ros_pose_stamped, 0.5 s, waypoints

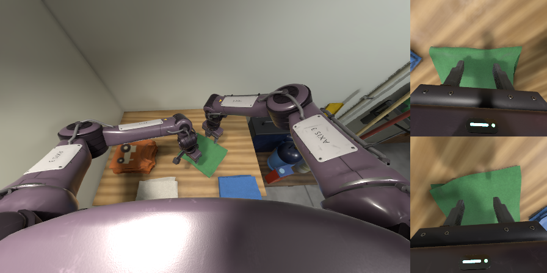R 544 -36 540, -1 3 -100, -66 -75 -2, 55. L 421 71 539, 3 -2 -100, 66 75 1, 55. Base. Head 0 58. Camera 127 0 1235, 53 0 -85, 0 -100 0
right_pose: {position: {x: 0.5437, y: -0.0358, z: 0.5403}, orientation: {x: -0.936, y: 0.352, z: 0.012, w: 0.014}}
right_gripper: {position: 0.0555}
left_pose: {position: {x: 0.4210, y: 0.0709, z: 0.5388}, orientation: {x: 0.353, y: 0.936, z: -0.002, w: 0.018}}
left_gripper: {position: 0.0552}
base: {forward: 0.0000, left: 0.0000, turn_left: 0.000}
head: {pan: 0.000, tilt: 1.012}

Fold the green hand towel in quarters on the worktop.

right_pose: {position: {x: 0.5511, y: -0.0330, z: 0.5374}, orientation: {x: -0.947, y: 0.320, z: 0.017, w: 0.006}}
right_gripper: {position: 0.0545}
left_pose: {position: {x: 0.4212, y: 0.0631, z: 0.5365}, orientation: {x: 0.319, y: 0.948, z: -0.005, w: 0.016}}
base: {forward: 0.0000, left: 0.0000, turn_left: -0.001}
head: {pan: 0.000, tilt: 1.005}
